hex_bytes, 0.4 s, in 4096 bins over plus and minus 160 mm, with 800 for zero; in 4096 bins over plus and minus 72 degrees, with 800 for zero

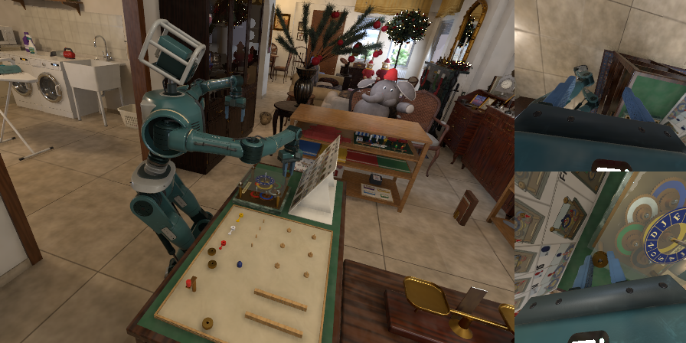R 202 608 1139, 2 100 1, -91 2 -42, 26. L -92 474 1522, 0 100 0, 95 0 -31, 86. Base. Camera 714, 4 47 88, 100 -9 0

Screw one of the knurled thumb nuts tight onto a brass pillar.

8008008008038018049D680080080080080080037D800800800
